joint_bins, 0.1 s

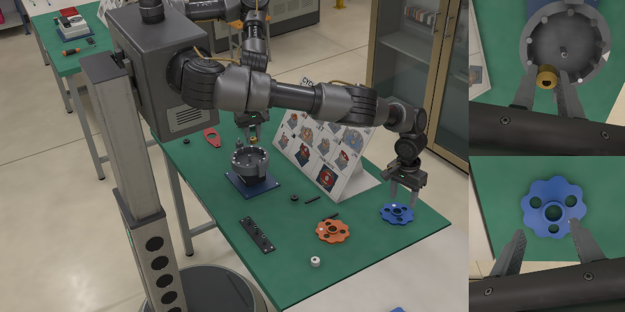R joints 75 28 -118 43 -55 15 99, 609 -415 72, 0 0 -100, -24 97 0, 56. L joints 90 -9 -121 117 -63 -13 -67, 322 16 166, 0 2 -100, -99 16 0, 25. Torso joints 894. Base. Camera -286 -1241 1116, 31 75 -59, 89 -45 -9

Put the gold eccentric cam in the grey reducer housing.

128 128 128 128 128 128 128 129 122 120 129 121 120 130 132 0 127 128 128 128
